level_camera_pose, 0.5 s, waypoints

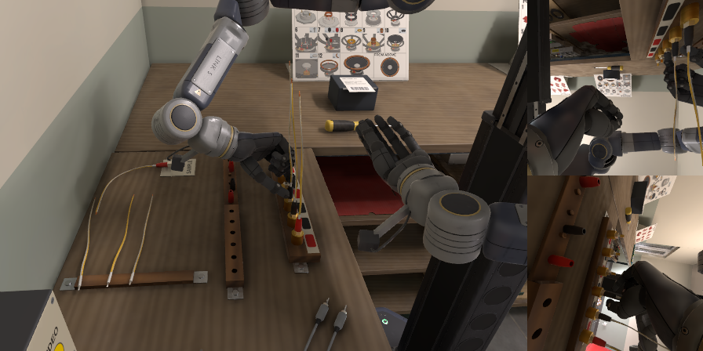R 58 427 601, 69 61 -39, 49 0 87, 8, tips 15 30 124, 15 64 125, 7 42 72, -10 40 65, -22 39 59. L 178 296 588, -46 -46 76, -39 -66 -64, 0, tips 15 -41 123, 22 -51 126, 4 -50 125, -12 -51 122, -27 -53 109. Base. Camera 493, 2 56 83, 100 -3 0
R514607400569561461549500587008t500500500i500500500m500500500r500500500l500500500 L544574397454454576461434436000t500500500i500500500m500500500r500500500l500500500 B500500500

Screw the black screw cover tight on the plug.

R515607400576562479527499596008m500501502r500500501 L545574397t500498499i499503499m500501500
